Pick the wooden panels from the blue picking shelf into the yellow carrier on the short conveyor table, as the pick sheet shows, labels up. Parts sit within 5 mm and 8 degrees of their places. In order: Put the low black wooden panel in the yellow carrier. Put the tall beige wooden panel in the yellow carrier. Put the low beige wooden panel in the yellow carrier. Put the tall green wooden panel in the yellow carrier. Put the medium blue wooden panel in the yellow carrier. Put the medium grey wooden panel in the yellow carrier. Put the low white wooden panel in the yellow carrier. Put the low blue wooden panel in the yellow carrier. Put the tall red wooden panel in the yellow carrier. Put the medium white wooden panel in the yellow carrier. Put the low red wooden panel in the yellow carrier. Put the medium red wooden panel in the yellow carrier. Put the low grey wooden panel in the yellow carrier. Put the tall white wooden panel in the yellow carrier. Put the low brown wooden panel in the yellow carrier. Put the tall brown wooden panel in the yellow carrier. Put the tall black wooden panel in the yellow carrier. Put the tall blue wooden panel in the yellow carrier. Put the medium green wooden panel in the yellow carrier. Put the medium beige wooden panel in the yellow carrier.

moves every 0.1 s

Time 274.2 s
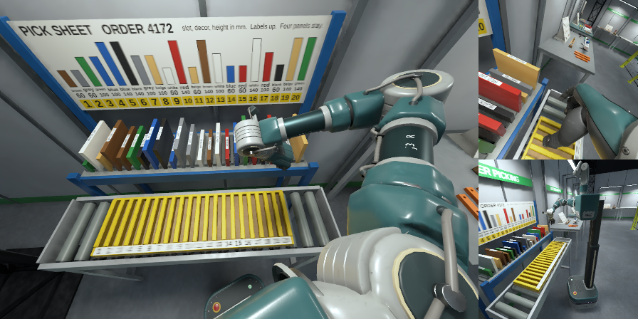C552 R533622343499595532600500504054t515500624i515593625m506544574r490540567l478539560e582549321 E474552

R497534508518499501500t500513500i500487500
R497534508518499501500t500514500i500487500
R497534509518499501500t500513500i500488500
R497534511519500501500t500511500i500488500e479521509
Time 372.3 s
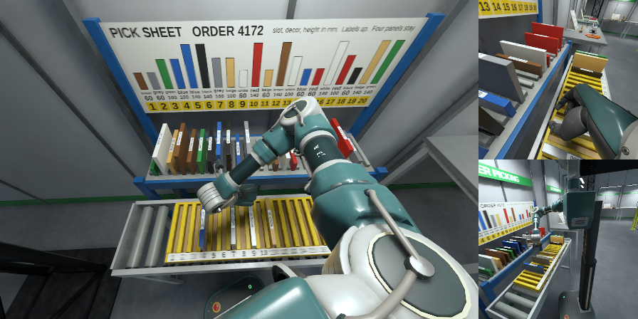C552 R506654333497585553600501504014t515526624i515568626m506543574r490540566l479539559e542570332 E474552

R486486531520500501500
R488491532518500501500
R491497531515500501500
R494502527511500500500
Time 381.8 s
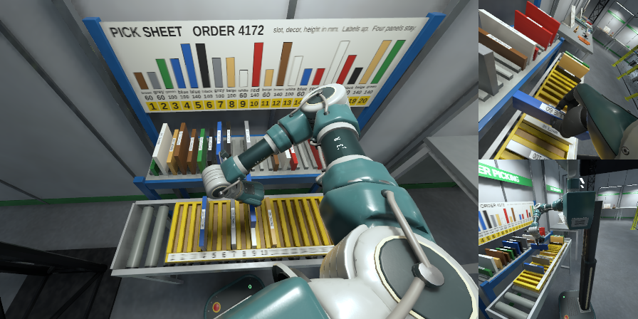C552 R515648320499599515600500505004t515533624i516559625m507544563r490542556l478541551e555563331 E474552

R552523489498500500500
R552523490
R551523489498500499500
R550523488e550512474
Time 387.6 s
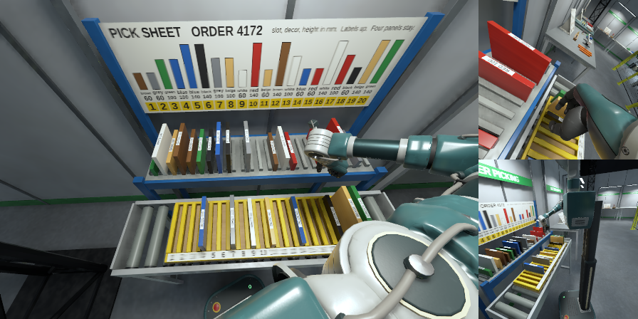C552 R585636346499599513600500504014t515526624i515567626m506543574r490540566l478539559e613554287 E474552

R523462535
R525469539499499500500
R528479542
R530490545
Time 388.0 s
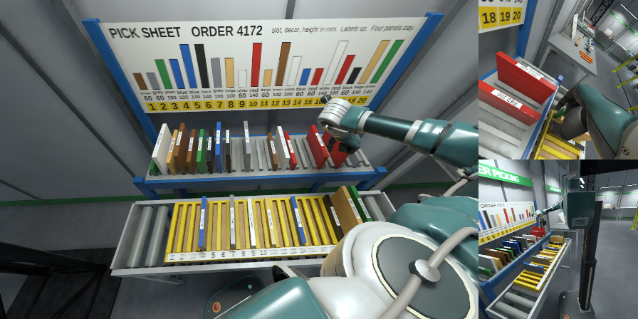C552 R596625363498599511600501505014t515526624i515567626m506543574r490540566l478539559e613553287 E474552

R530498546
R529501544
R527502541
R524501534
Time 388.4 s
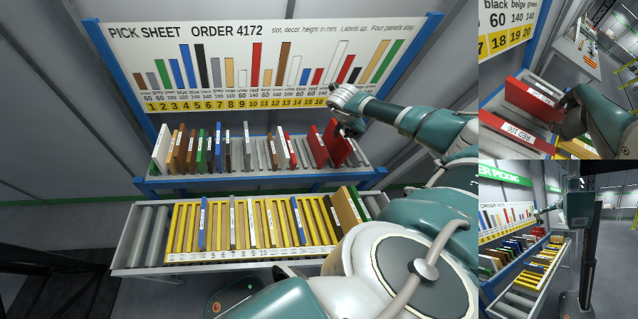C552 R608625380498599511600502505014t515526624i515567626m506543574r490540566l478539559e608555295 E474552

R520501528e486500522
R514503521e487499519
R510506515
R505511507
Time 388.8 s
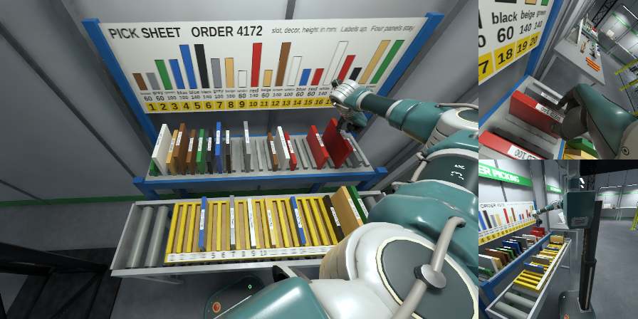C552 R614628389498599511600501505014t515526624i515567626m506543574r490540566l478539559e603555302 E474552

R502513501
R499514498
R499513498
R499510498
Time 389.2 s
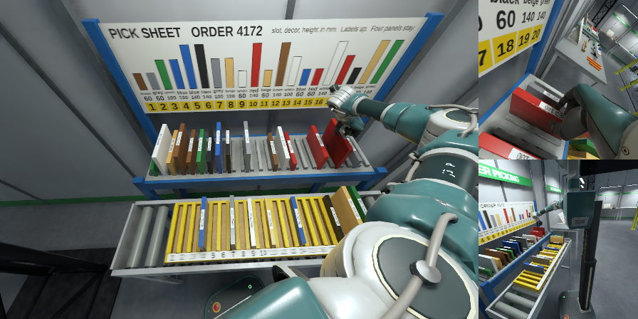C552 R614633389498599512600501505014t515526624i515567626m506543574r490540566l478539559e602557304 E474552

R499507498
hold
hold
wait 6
Rt500504500i500494500
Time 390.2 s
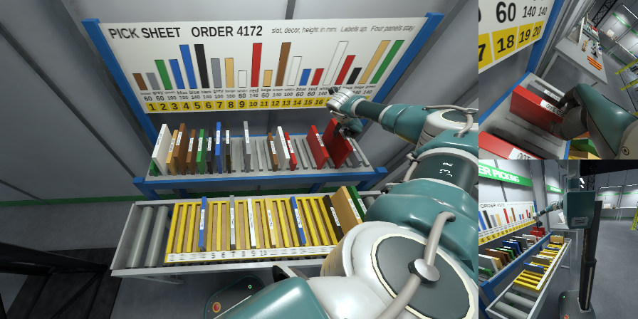C552 R614635389498599512600501505014t515526624i515567626m506543574r490540566l478539559e601557304 E474552

hold
Rt500504500i501494500
Rt500504500i500499499
R499498498
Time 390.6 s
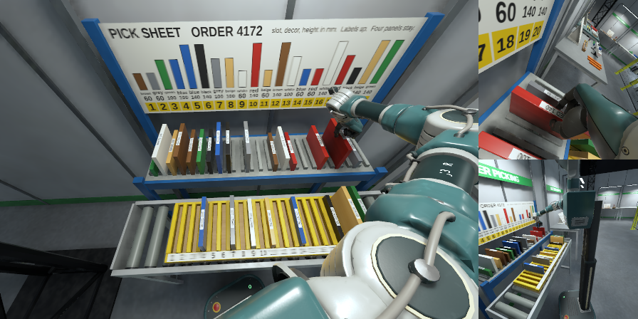C552 R614635389498599512600501505007t515530624i516562626m506543574r490540566l478539559e601557304 E474552

Rt500504500
Rt501512496i502485495m500500498r500500499l501500499
Rt503525490i506470488m500500497r500500497l501500497
Rt504535481i508461479
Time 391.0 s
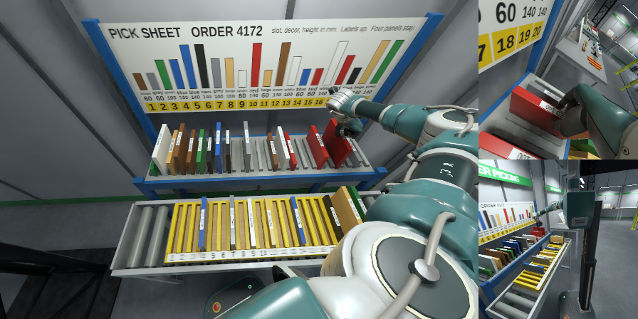C552 R614635389498599512600501505004t515533624i516560625m506544573r490540565l479539558e601557304 E474552

Ri508464480m500500497r500500497
R499492497t505537481m500500497r500500497l500500498
R499480495m500500497l500500498
R500472485i508464480m500500497r500500497l501501498
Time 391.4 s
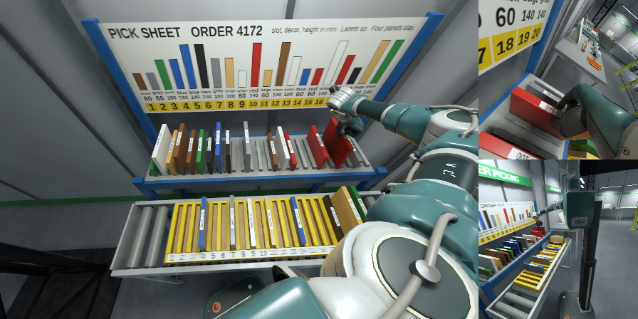C552 R614632388499599512600501505003t515533624i516559625m506544569r490540561l479539555e602556302 E474552

R500472468500500500500m500500497r500500497l501501498
R501480453499500500500
R502489445498500500500m500500497r500501497l500500498
R502496442498500500500
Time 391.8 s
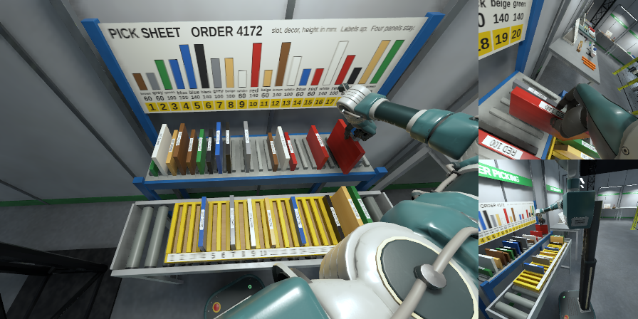C552 R615624373499599511600500505003t515533624i516560625m506544566r491540558l479540553e612554288 E474552

R501498441497500500500e520498456
R501498441m500501498r499501499l500501499e518500454
R502498441498500500500e515499452
R502498440498500500500e512498451
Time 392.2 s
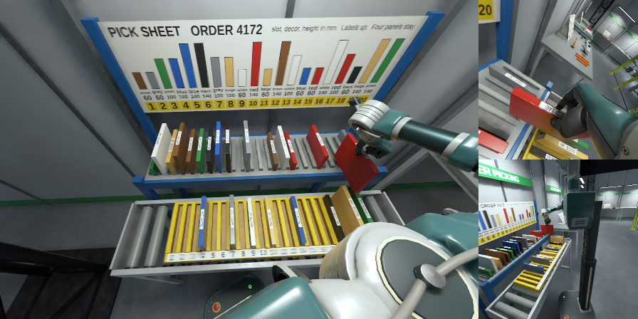C552 R616623350500600508600500505004t515533624i516560625m506545564r490541557l479541552e619552269 E474552

R502497440497501500500m500500499r500502499l500501499e508496451
R496497447496500500500
R486497458495500500500
R470498476495500500500
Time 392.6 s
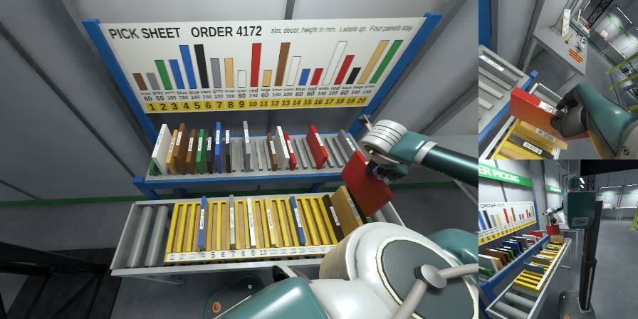C552 R614623329500600504600500505004t515533624i516560625m506545563r490543556l478542551e621551253 E474552

R455500495e498504524
R445504504e496507538
R442508501e494506543
R442511493e491504543
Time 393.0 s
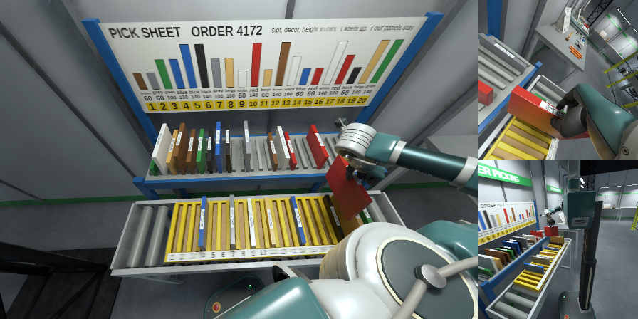C552 R595625327500600502600500505004t515533624i516560625m506545563r490543556l478542551e620552265 E474552

R443512489e487504546
R444513487e483505549
R445512488
R444512488
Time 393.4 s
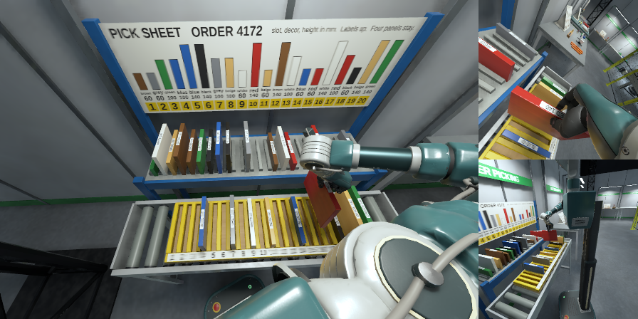C552 R573630322500600502600500505004t515533624i516560625m506545563r490543556l478542551e614554285 E474552

R444513488499500500500
R444513488
R445512488e456512551
R445512488e451511548
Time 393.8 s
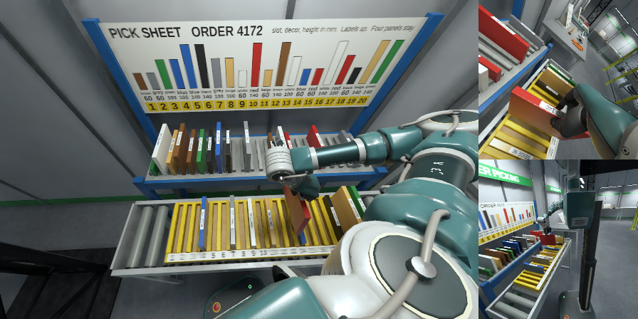C552 R550636318501600501600499505004t515533624i516560625m506545563r490543556l478542551e598559308 E474552

R445512488
R447513488e446512537
R452515487e446510530
R464518486e457511520
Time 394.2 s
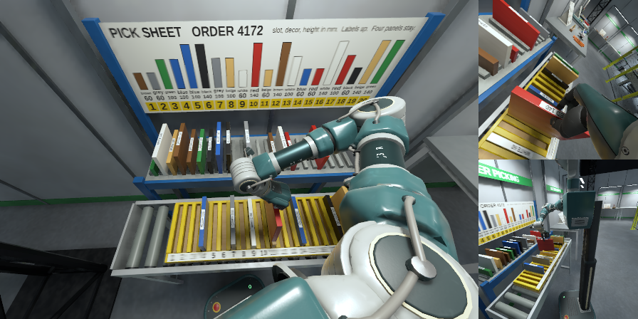C552 R529642313501600501600499505004t515534624i516560625m506545563r490543556l478542551e575564324 E474552

R479522484e473514510
R492522486
R498518489
R500510493
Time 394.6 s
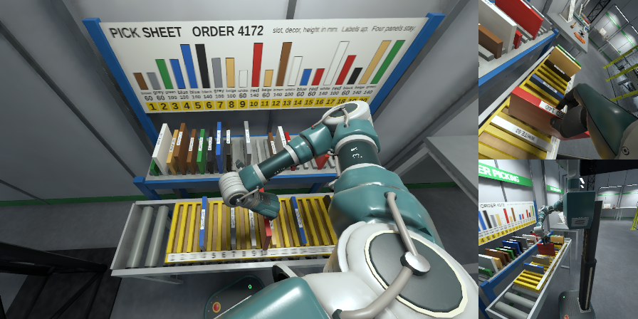C552 R524651308500600500600500504004t515534624i516560625m506545563r490543556l478542551e566570327 E474552

R499503496
hold
hold
hold
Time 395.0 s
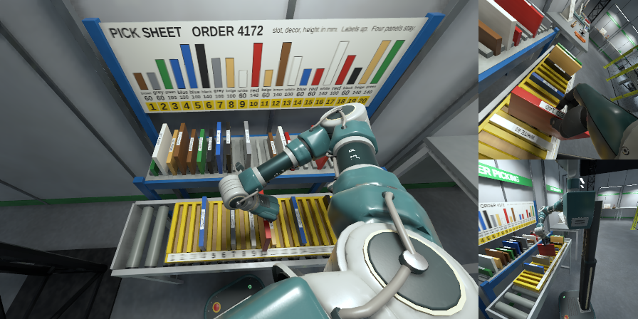C552 R524652308500600500600500504004t515534624i516560625m506545563r490543556l478542551e566571327 E474552

hold
R500499498
R500500498
R501503498
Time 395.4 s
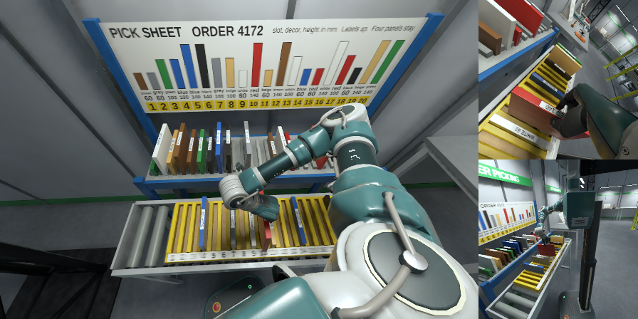C552 R524652307500600500600500504004t515534624i516560625m506545563r490543556l478542551e566571327 E474552

R501504499500501499500
R501503499
R500504499
R500508498
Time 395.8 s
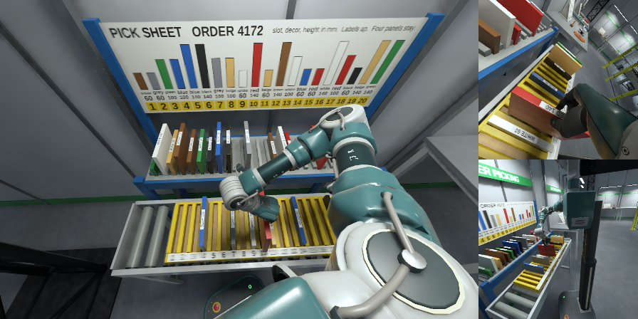C552 R524654307501600500600499504004t515534624i516560625m506545563r490543556l478542551e566572327 E474552

R500512499
R499513499
R499512503
R499509508
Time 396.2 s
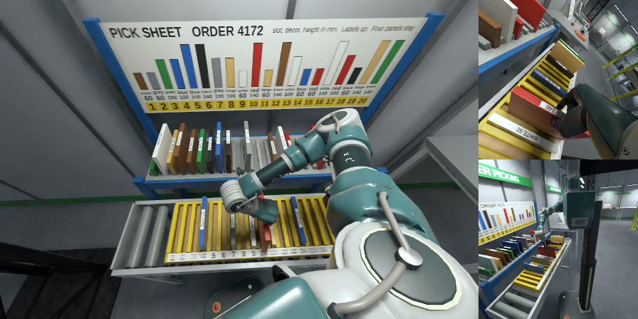C552 R524660308501600500600499504004t515534624i516560625m506545563r490543556l478542551e564575326 E474552

R499506514
R499503515
R499502511501500500500
R499502501503500500500
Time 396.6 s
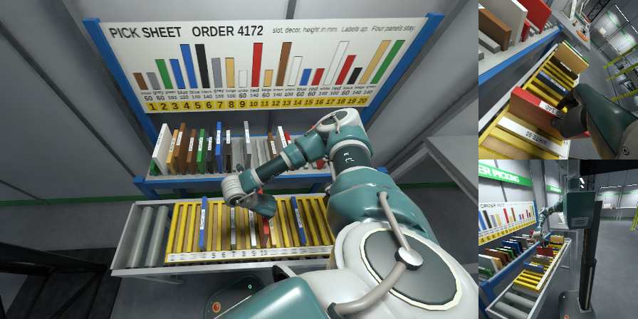C552 R524662314501600500600499503004t515534624i516560625m506545563r490543556l478542551e564574326 E474552

R499505492504500500500
R500508487505500500500
R500507487504500500500
hold
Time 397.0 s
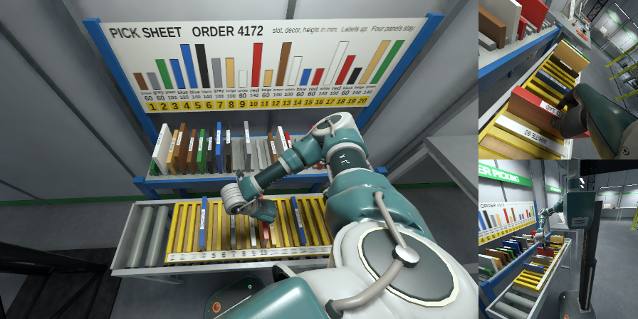C552 R524665310501600506600499503004t515534624i516560625m506545563r490543556l478542551e563577326 E474552

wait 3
R500499498
hold
R500500499
hold
hold
R500499499
hold
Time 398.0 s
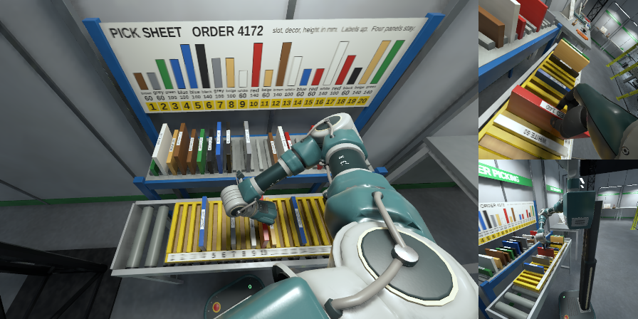C552 R524665310501600506600499503004t515534624i516560625m506545563r490543556l478542551e563578326 E474552

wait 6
Rt504535483i507465481
Rt502518494i503482493
R499500499t500499500i500500501
Ri500501500
Rt500499500i500501500
R500500498t500499500i500501499
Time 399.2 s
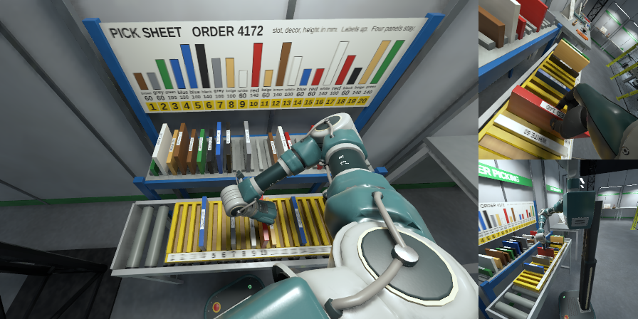C552 R524665310501600506600499503007t515531624i515562626m506545563r490543556l478542551e563578326 E474552

R500500498t501497499i500503499
Rt500494500i499506500m500500502r500499502l500499501
Rm500499507r500498506l501498505
Rt500497501i500502501m500499505r500498504l500498504
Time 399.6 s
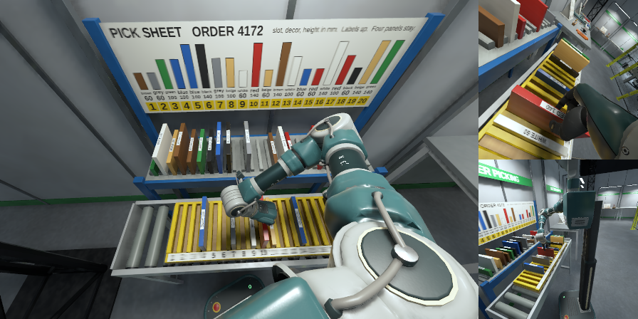C552 R524665310501600506600499503014t515527624i515567625m507544565r490542558l478541552e563578326 E474552

Rm500498505r500497504l501498506
Ri500499500m500498504r500498504l500499504
Rt500501500m500499504l501499504
R499491499
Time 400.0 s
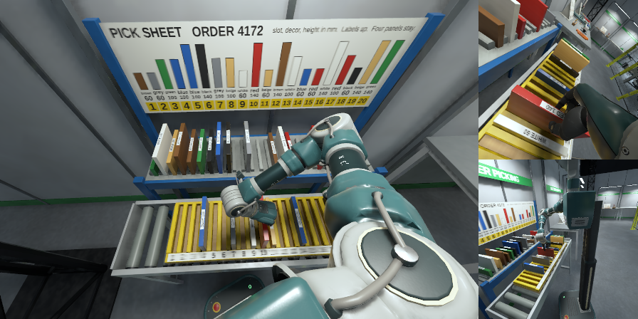C552 R524665310501600506600499503014t515526624i515567626m507542571r490539563l479539558e563578326 E474552

R499478499r500500502
R502468507m500501502r500501501
R508465521501500500500r500501501
R513468535501500501500r500501501
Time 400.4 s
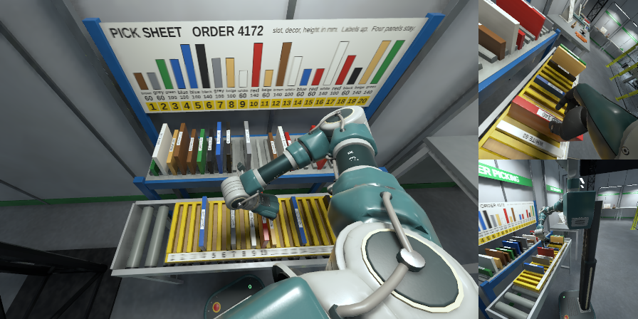C552 R526655314501600506600499504014t515526624i515568626m507543573r490540565l479539559e568571326 E474552

R516472543502500501500
R516476546
R516477547502499500500
R516477547
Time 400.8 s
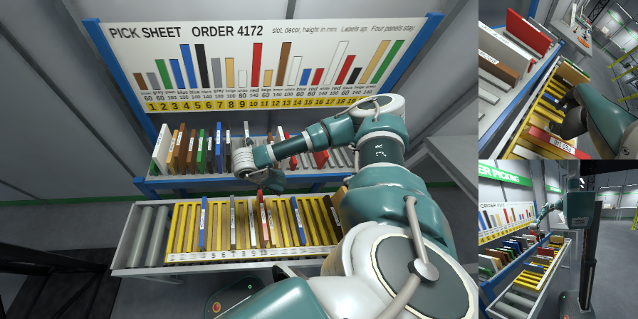C552 R532644332499600508600500504014t515526624i515568626m507543574r490540566l479539559e578562323 E474552

R517477547502499501500
R518479547502500501500
R518483549
R518489550
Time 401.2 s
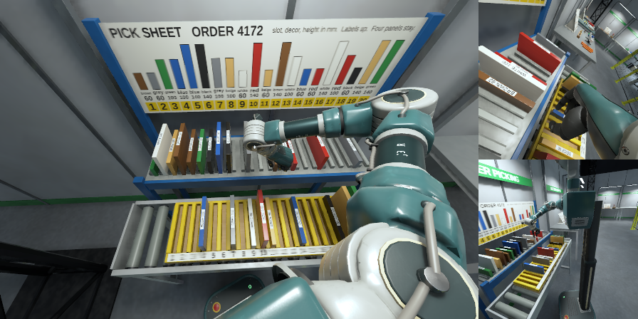C552 R539636352498600510600502505014t515526624i515568626m507543574r490540566l479539559e584556320 E474552

R518496551e496494503
R517500549
R516501547502500500500
R515501541
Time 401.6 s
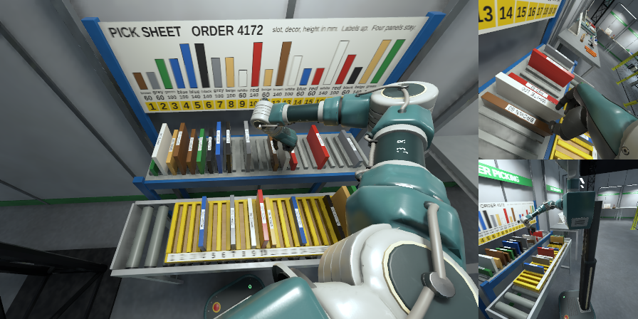C552 R547635373498599510600502504014t515526624i515568626m507543574r490540566l479539559e582554321 E474552

R512502534
R509503526
R506505519
R504509511
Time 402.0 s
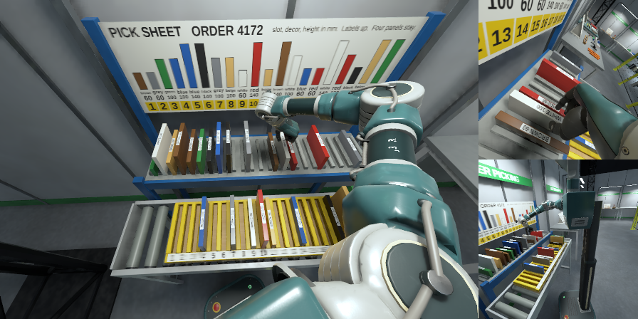C552 R551636385498599510600502504014t515526624i515568626m507543574r490540566l479539559e578555323 E474552

R502512503
R500514499
R499514498
R499512498
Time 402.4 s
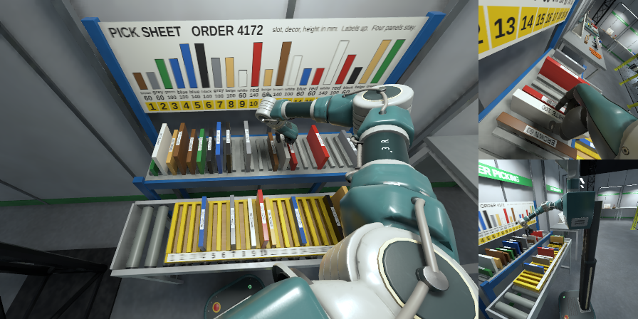C552 R551642386498599511600502504014t515526624i515568626m507543574r490540566l479539559e576558324 E474552

R499508498
R500504498
hold
hold
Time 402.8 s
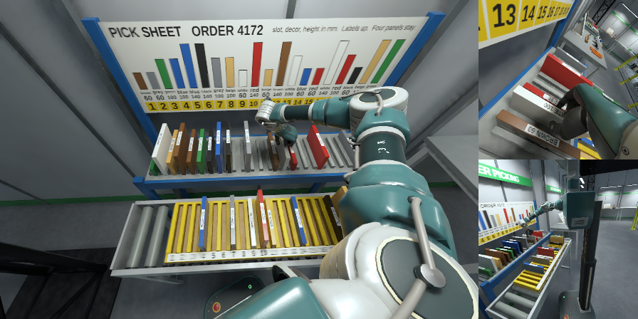C552 R552645386498599511600502504014t515526624i515568626m507543574r490540566l479539559e576559324 E474552

hold
R499499499
Ri500498500
Rt500505500i500494500
hold
Ri501494500
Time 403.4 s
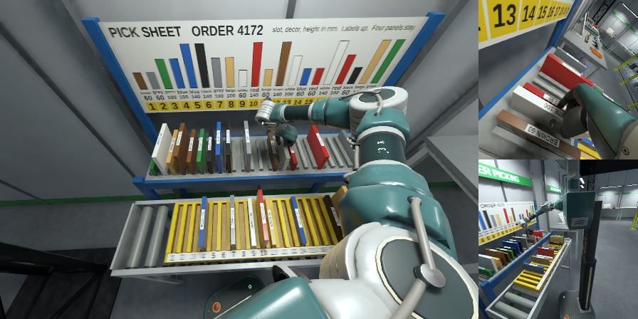C552 R551645386498599511600502504008t515530624i515563626m507543574r490540566l479539559e575559324 E474552

Rt500504500i501493500
Rt500504500i500498500
Rt500508498i501490497
Rt502523491i504477489m500500498r500500498l500501498
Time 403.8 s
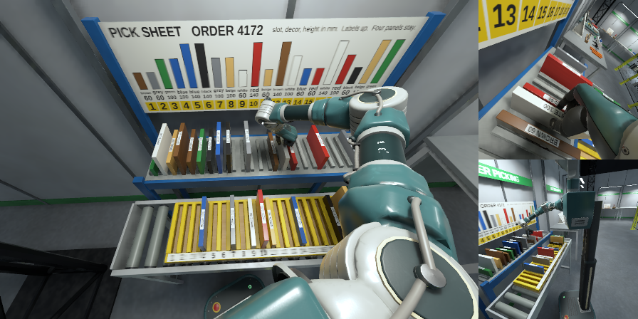C552 R551645386498599511600502504005t515532625i515560626m507543574r490540566l479539559e576559324 E474552

Rt504535483i507464480m500500497r500500497l500500497
R499491497t505538480i508463478m500500497l501500497
R499478494i508463479m500500497r500500497l501500497
R500471482500500500500m500500497r500500497
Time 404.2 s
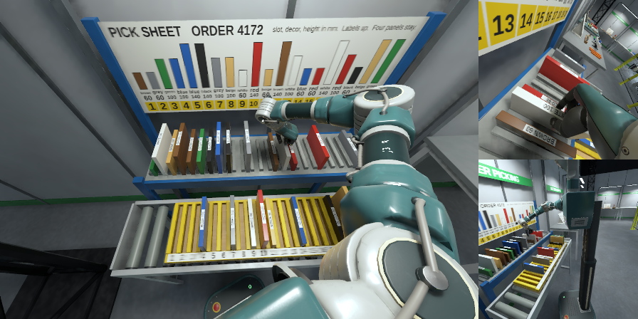C552 R551640385498599511600502504003t515533624i516559625m507543570r491540562l479539556e577558323 E474552

R502474464499500500500t505537481m500500497l500500498
R503483449498500499500i508462478m500500497r500500497l500500498
R503491442
R502496440498500499500m500500497r500501497l500501498e523497483
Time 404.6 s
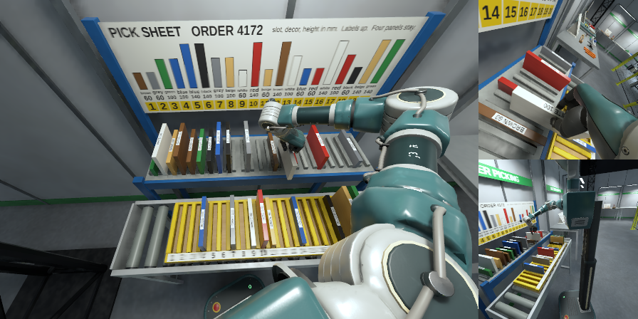C552 R553634365499600510600501505003t515534624i516560625m507543567r491540559l479539553e588554317 E474552

R501498439497500500500
R501498439497500500500m500500497
R502498439m500501498r499501499l500501499
R503500439497500499500
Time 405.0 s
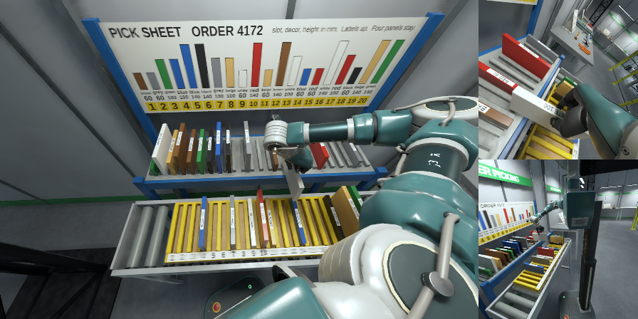C552 R553634341499600507600501505003t515534624i516560625m507544564r490541557l479541552e597555309 E474552

R503504439
R501515445497500499500m500501499r500501499l500501499
R500530452497500500500
R499541462497500500500e491512508
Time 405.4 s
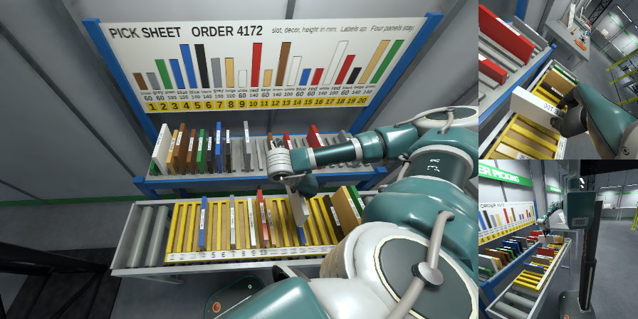C552 R554642321500600504600500505004t515534624i516560625m507545563r490542556l478542551e599558307 E474552

R499545470497501500500e487513512
R499541477e487513512
R500535480498500500500
R500525483
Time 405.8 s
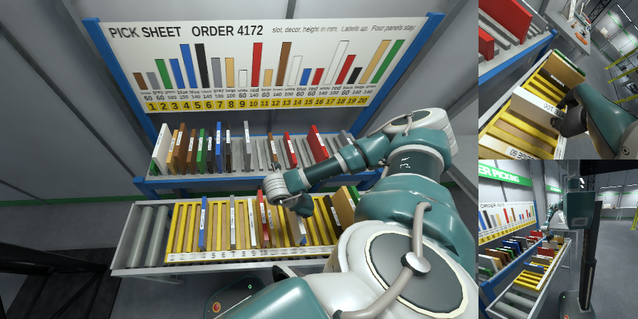C552 R554659312500600501600500505004t515534624i516560625m507545563r490542556l478542551e593563312 E474552

R500517487
R500510492
hold
hold
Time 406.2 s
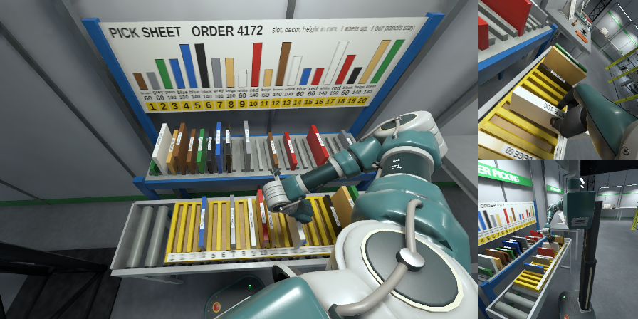C552 R554663310500600501600500505004t515534624i516560625m507545563r490542556l478542551e591566313 E474552

hold
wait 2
R499502498
R499506498
R500511498
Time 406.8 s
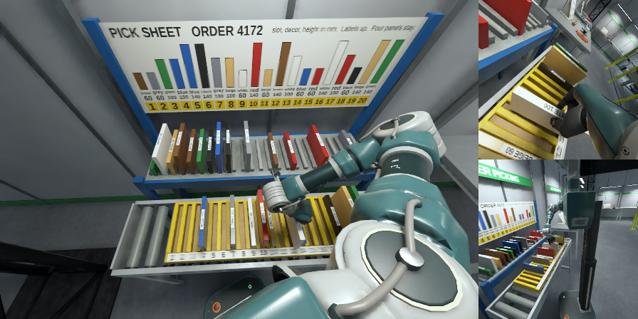C552 R554664310500600500600500505004t515534624i516560625m507545563r490542556l478542551e591567313 E474552

R500513499
R499513500e497510499
R499513500e499510498
R499510504e498507499
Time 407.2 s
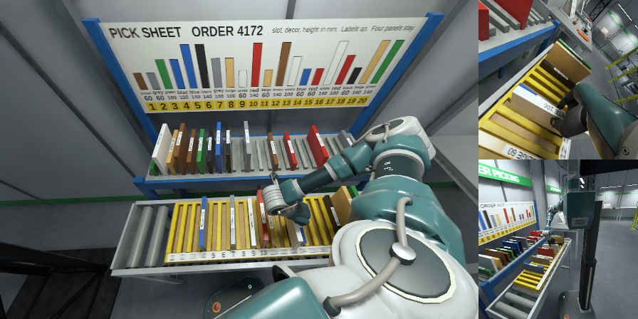C552 R554670310500600500600500505004t515534624i516560625m507545563r490542556l478542551e589571314 E474552

R499507509
R499504513
R499503512
R499503505502500500500
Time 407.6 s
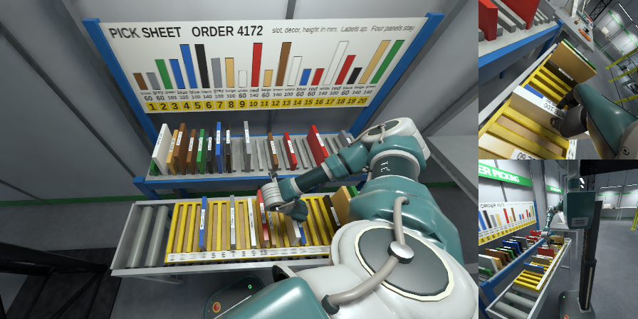C552 R554673314500600500600500505004t515534624i516560625m507545563r490542556l478542551e588572314 E474552

R499504498503500500500
R500506492505500500500
R500508489505500500500
R500505491504500500500
